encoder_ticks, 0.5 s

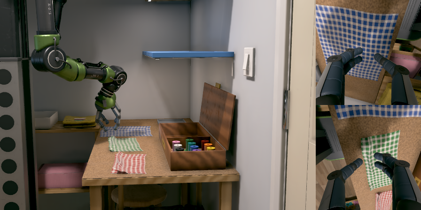R joints -43 -6 89 21 -105 44, 294 7 64, 17 0 -99, 99 0 17, 26, tips 0 -22 145, 12 21 147, -12 21 146. L joints -5 -19 100 3 -111 6, 292 198 63, 17 0 -99, -99 -1 -17, 26, tips 0 22 146, 12 -21 147, -12 -21 147. Torso joints 792. Base. Camera 366 -1754 410, 8 99 -14, 100 -8 -1
1561,1980,3059,2284,855,2547,26,0,-22,145,12,21,147,-12,21,146,1987,1830,3187,2085,787,2116,26,0,22,146,12,-21,147,-12,-21,147,792,0,0,2048

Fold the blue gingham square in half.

1562,1980,3058,2284,855,2547,27,0,-23,146,12,21,147,-12,22,146,1987,1830,3186,2085,787,2116,27,0,23,146,12,-21,147,-12,-21,147,792,1,12,2048
